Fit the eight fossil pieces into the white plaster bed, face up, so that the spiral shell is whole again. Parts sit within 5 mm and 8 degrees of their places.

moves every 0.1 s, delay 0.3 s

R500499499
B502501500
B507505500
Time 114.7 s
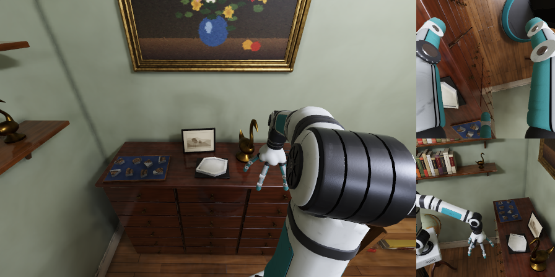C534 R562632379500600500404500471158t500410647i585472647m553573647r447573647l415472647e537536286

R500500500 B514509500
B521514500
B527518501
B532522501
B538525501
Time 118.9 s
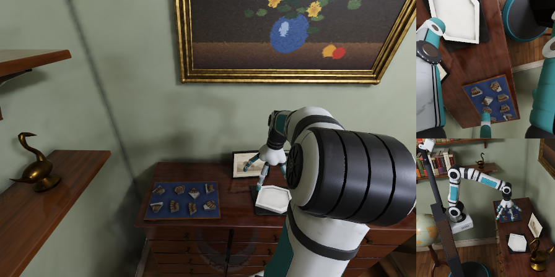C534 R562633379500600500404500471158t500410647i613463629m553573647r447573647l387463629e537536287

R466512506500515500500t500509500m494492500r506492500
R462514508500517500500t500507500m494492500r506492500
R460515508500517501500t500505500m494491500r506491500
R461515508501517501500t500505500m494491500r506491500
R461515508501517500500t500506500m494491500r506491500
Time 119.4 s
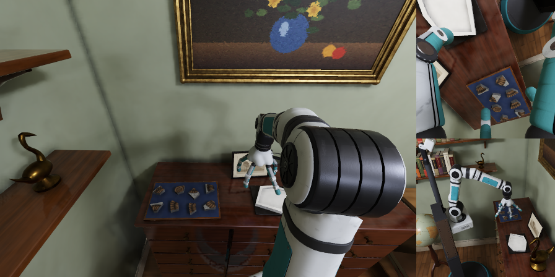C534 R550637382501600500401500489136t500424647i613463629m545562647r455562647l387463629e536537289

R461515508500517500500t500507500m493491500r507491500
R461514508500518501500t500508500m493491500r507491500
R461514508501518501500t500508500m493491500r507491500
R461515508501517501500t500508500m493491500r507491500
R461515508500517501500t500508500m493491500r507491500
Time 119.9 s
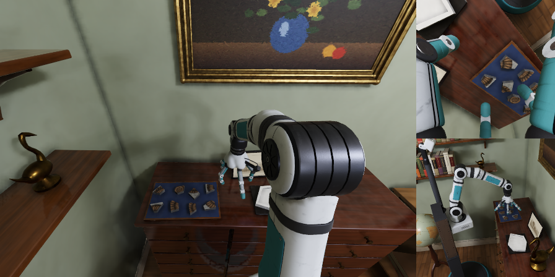C534 R528646388501600499402501522108t500433647i613463629m535548647r465548647l387463629e532538297

R461514508500517501500t500509500m493490500r507490500
R462514508500517501500t500510500m497495500r503495500
R462514508501517501500t500510500m497495500r503495500
R461515508501518500500t500511500r502497500
R461515507500518500500
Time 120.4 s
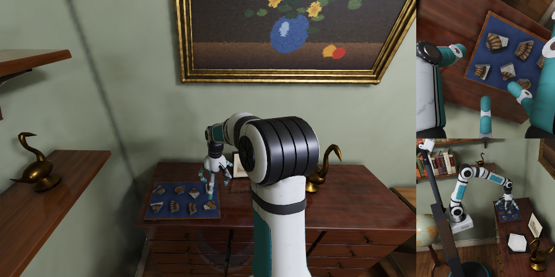C534 R506655393500600499415501553077t500446647i613463629m525535647r475535647l387463629e525542306

R462515508500517501500t500507498i499501501m495494498r505494498l501500501
R462514508501517501500t500502500i500501500m499499500r501499500l500500499
R462514508501517501500t500502500i500500499m499499500r501499500
R462514508500517501500i501499499m501502500r498502500
R462515508500517501500t500502500
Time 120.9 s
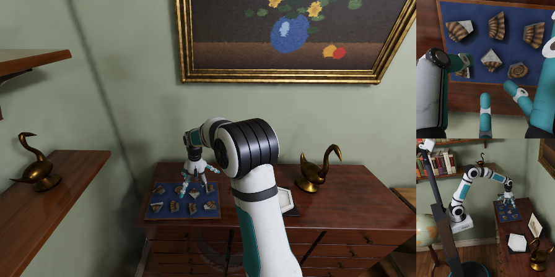C534 R484663398501600499438501579058t500461647i613463629m521529647r479529647l387463629e516549316

R462515508501517501500t500501500m501501500l498499498
R462514508501517501500
R461513508500517501500l498499498
R461513508500518500500l496499496
R462514508501518500500
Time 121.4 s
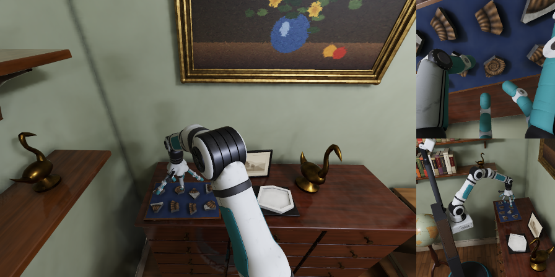C534 R462672404500600500468500595057t500463647i613463629m521529646r478529646l391464633e504560325

R464516508501516501500
R469520507500514501500l497499498
R476521505500511501500
R485517503501507501500l497499497
R493510501501504501500
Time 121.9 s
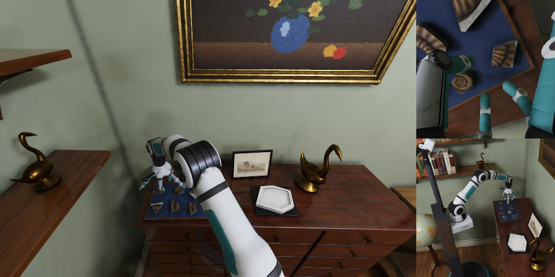C534 R440681409501600500500500600057t500463647i613463629m521529646r478529646l391464632e492575332

R499504500
R501500499
hold
hold
hold
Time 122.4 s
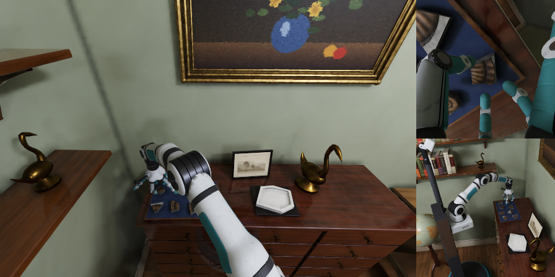C534 R432689411500600500513500599057t500463647i613463629m521529646r478529646l388463629e487585335

hold
R503498499
R503497499
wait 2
R502499499
hold
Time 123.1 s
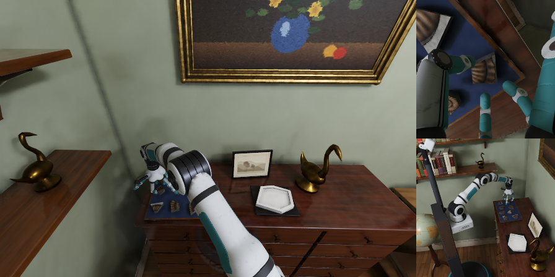C534 R432688411500600500513500599057t500463647i613463629m521529646r478529646l388463629e487584335

R502502499
R502509499
R501513499t500503500m498498500r502498500
R501511499t500505500m497497500r503497500
R501506499t500507500m496494500r504495500
R502501499t500509500m495493500r505493500
R502499499t500510500m494491500r506491500
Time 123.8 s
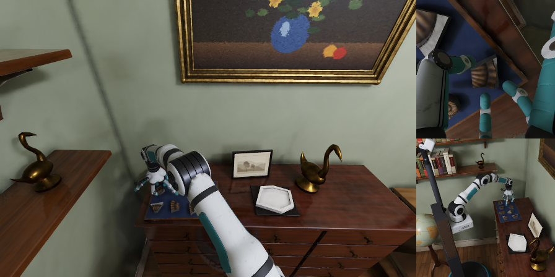C534 R432692411500600500513500599056t500464647i613463629m521529647r479529646l388463629e487586336

Rt500502499m499499499r501499499
Rt500505497i498501502m497497497r502497498l503501503
Rt500509494i494502505m495494495r504494495l506502505
R501496500t500510495i494502506m495493496r505493496
R501489499t500510496i494502505m495492497r506492497l506502505
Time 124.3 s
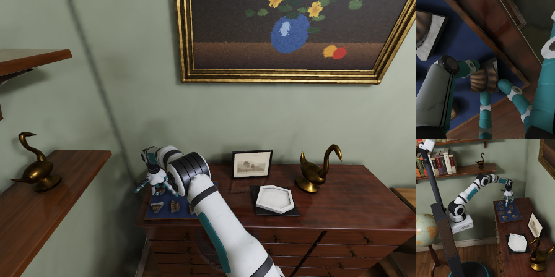C534 R432694411500600500513500599041t500472648i613463629m517523648r483524647l388463629e486587336

R504482498500499500500i494502505l506502505
R511475498500497500500i494502505r506492497l506502505
R521473497500494500500i494502504l506502504
R533478495500489500500i495502504m494493496l506502504
R544487493500485500500
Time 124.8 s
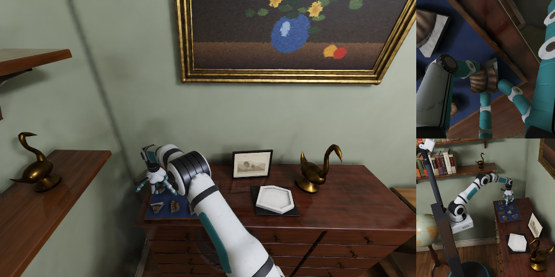C534 R432690410500600500512500599040t500473646i605466636m517522646r483523646l395466636e487585335

R553494492500483500500i496501502l505502503
R558498491500481500500i499500500
R559499491500480500500
R558499491500480499500i497501502l503501501
R558498491499481499500
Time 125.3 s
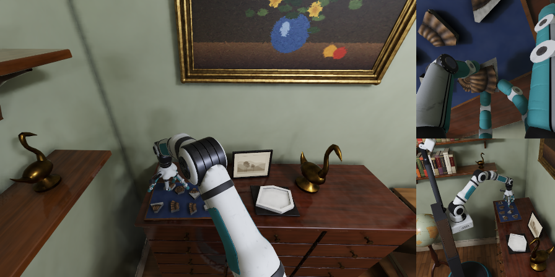C534 R452682408500600500490500599040t500473646i598468641m516522646r483523646l403468642e498569331

R558498491499481499500i495502503l503501501
R559499491500480499500i499501501m495494497l503501501
R559499491500480500500
R558499491500481500500
R558499491500481499500i501499499
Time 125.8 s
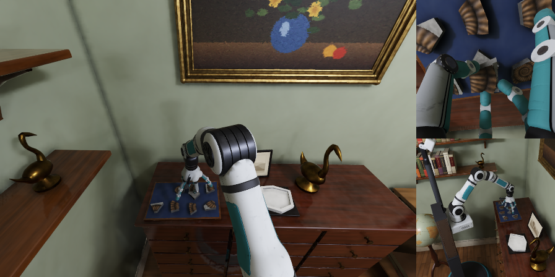C534 R483682403500600500454500589040t500473646i594469643m516522646r483523646l408470644e513557326

R559499491500480499500
R558498492500480499500
R558499491500480499500i499500500
R558499491500480500500
R558499491500480500500i498501501m494494497r506492496
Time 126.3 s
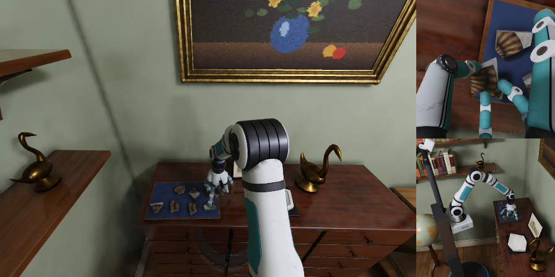C534 R515682397499600500424500565040t500473646i595469643m516522646r483523646l411471645e526551322

R558499491500480499500i497501501
R558499491500481499500
R558499491500481499500i497501501
R557500491500480499500
R554502491500481499500
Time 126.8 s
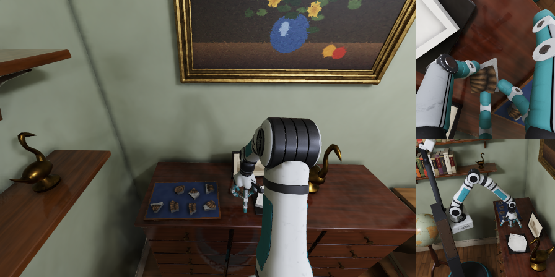C534 R547682392499600500405499531040t500473646i593470644m516523646r483523646l411471645e539549319

R549505492500483499500
R539507494500487499500
R525506496500491499500
R513503497500495499500
hold
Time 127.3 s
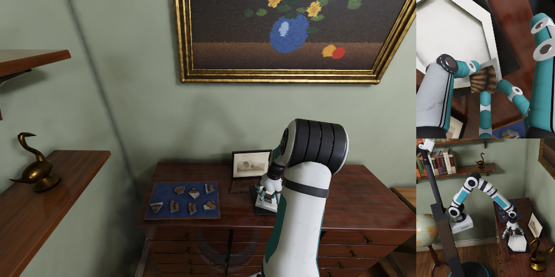C534 R577683388499600500400499496040t500473646i590471644m516523646r483523646l411471645e551551318

R500499498
Ri499501501r507493496
hold
hold
hold
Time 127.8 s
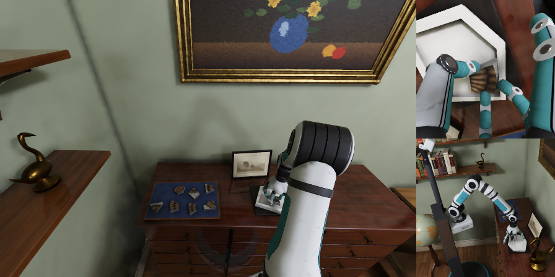C534 R585685386500600500401500487040t500473646i590471644m516523646r483523646l411471645e554552319

R499499498
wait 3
R500500500500499500500
R500502500
R499505499
R500508499
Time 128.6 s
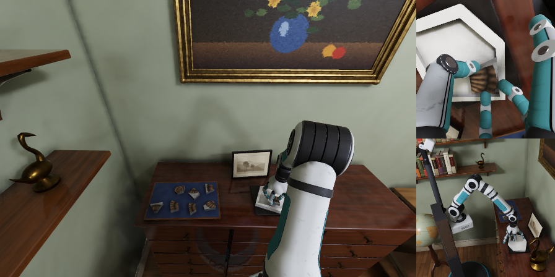C534 R584685386500600500401500487040t500473646i589471645m516523646r483523646l411471645e554552319

R500509499
R500508498
R499505497
R499502496
R499500496
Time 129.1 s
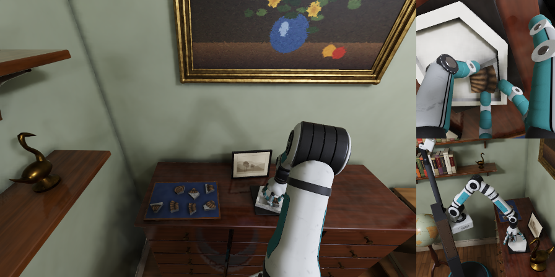C534 R584689387500600499401500486040t500473646i589471645m516523646r483523646l411471645e555554321

R500500498t500507497m496495498r505494497
Rt500502499m499498499r502498499
Rt500499500m500501500r500501500
hold
Rm500501500r500501500
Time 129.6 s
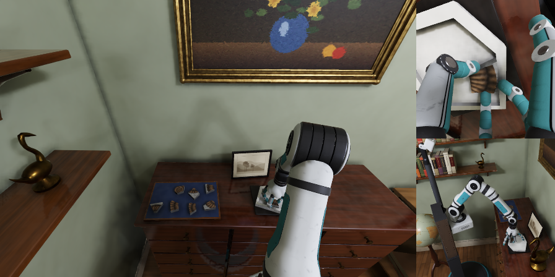C534 R584691386500600499401500486040t500473646i589471645m516523646r483524646l411471645e555554322

Rt500499500m501501500r499501500
Rt500497500i502499499m502503500r499502500l498500499
Rm502503500r499502500
Rm502503501r499501500
hold
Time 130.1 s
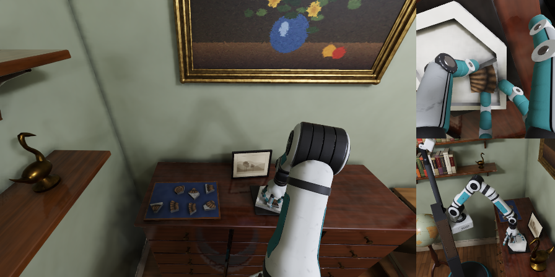C534 R584691386500600499401500486044t500470647i589471645m517524646r482525647l411471645e555555322

Rm501502501r500499500
Rm501502500
hold
Rm501502500
hold
R499498499
R499493499
R499486499t500498500i508497495m501501500r499502500l492497496
R497480499t500495500i513496492m503503500r497505500l486495492
R492478499t500492500i515495490m504505500r495507500l487495492
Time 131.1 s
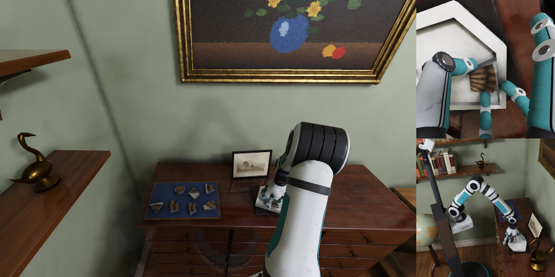C534 R584691386500600499401500486049t500468647i591471645m519527646r481526647l409471644e555555322

R481484502500502500500t500493500i514496490m504505500l488496491
R469492504500504500500i509497493l491497493
R457497506500506500500i506498495l493498494
R449499507500507501500
R446499508500508501500i502499498
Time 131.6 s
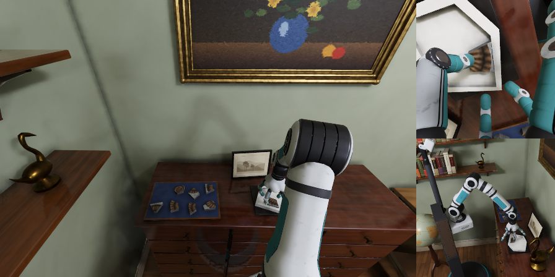C534 R578682387500600500401500488064t500460647i608465633m523532646r477532647l393465634e551550318

R446499508500508500500l497499497
R446499507500507500500l498499498
R446499507501507501500
R446499508501507501500l497499497
R446500508500507501500
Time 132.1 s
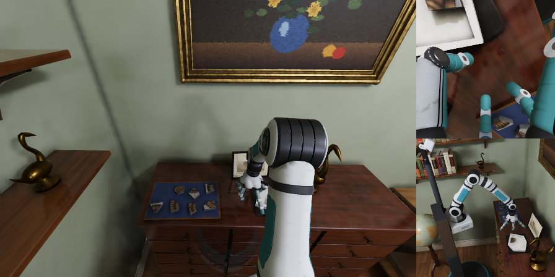C534 R549682392501600499400501503066t500459647i612463630m524533646r476533647l390464632e540549319

R446500508500508501500
R447499508500508501500
R447498508500507501500
R447500508500507501500
R447502508500507501500
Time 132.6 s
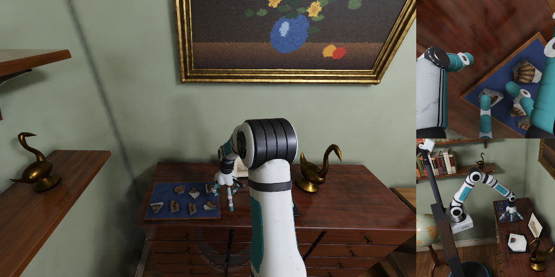C534 R519682398501600500402501517066t500459647i612463629m524533646r476533647l389464631e529551322

R449505508500507501500
R456512507501506501500
R465517505501505501500
R479515502500503501500
R491510501
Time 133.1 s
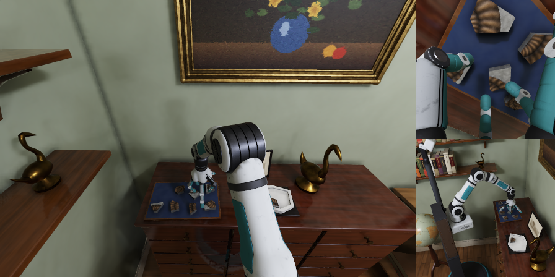C534 R490684403500600499405501531066t500459647i612463629m524533646r476533647l389464631e516557327

R498504500
hold
R501500499
hold
hold
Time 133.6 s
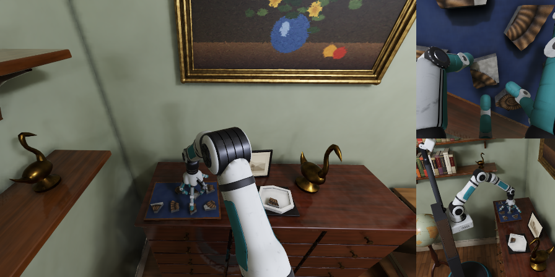C534 R481690404500600499406500534066t500459647i612463629m524533646r476533647l389464631e510563331

hold
R503498500
R504498500
hold
hold
hold
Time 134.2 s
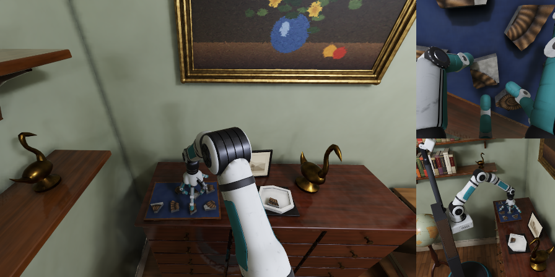C534 R481690405500600500406500534066t500459647i612463629m524533646r476533647l389464631e510563331

R501505499500501500500
R501510499t500502500m499499500r501498500l498499498
R501510499t500504500m497496500r503496500
R501506500t500506500m496495500r504495500
Rt500508500m495493500r505494500
R502500499t500509500m495492500r506493500l499500499
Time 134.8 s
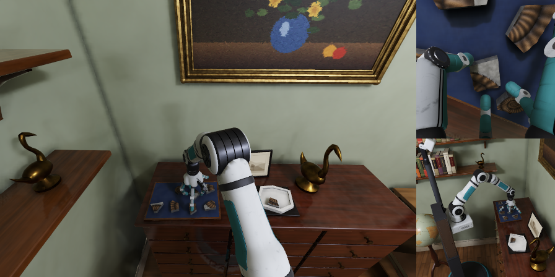C534 R482692405500600499406500535066t500459647i612463629m524533646r476533647l389464631e510564332

R502499499t500501500m497496500r503495500
Rt500502499m499499499r501497499
Rt500506497i497501503m497496498r504494497l501500501
Rt500512495i494502505m495494496r506492495l504501503
Rt500512495i494502505m494493496l507502506
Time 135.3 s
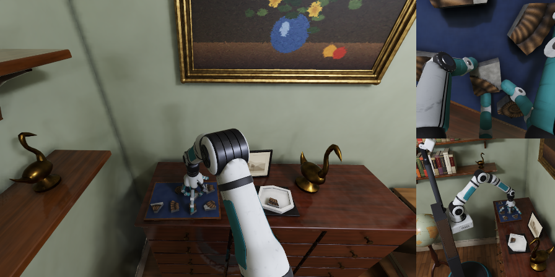C534 R481694405500600500406500535051t500466647i612463629m519527647r481527648l389464631e510565333

R501498499i494502505m494493497r506491496l506502505
R501492499i494502505l506502505
R502485499i494502505l505502504
R508478498500502500500i494502504
R516473498500506500500i494502504r507491496l503501502
